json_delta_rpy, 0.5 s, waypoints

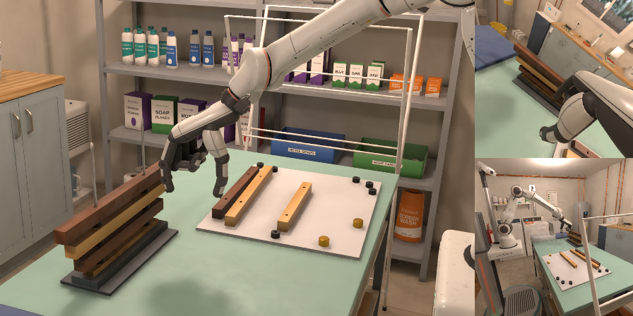R 699 -4 174, -2 8 -100, 99 14 -1, 57, tips 21 13 177, 21 121 178, 9 62 106, -14 57 94, -30 55 85. Base. Camera 221 1047 664, 32 -88 -34, -94 -35 2

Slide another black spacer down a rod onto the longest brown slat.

{"arm": {"position": {"x": -67.8, "y": -72.2, "z": -54.4}, "rotation": {"roll": 6.6, "pitch": 1.5, "yaw": 10.0}, "grip": 0.21, "thumb": {"thumb_x": 0.2, "thumb_y": 16.1, "thumb_z": -17.3}, "index": {"index_x": 2.1, "index_y": -23.8, "index_z": -21.5}, "middle": {"middle_x": 0.3, "middle_y": -0.4, "middle_z": -0.2}, "ring": {"ring_x": -0.1, "ring_y": 0.0, "ring_z": 0.1}, "little": {"little_x": 0.4, "little_y": 0.0, "little_z": -0.1}}, "base": {"forward": 0.0, "left": 0.1, "turn_left": 0.0}}
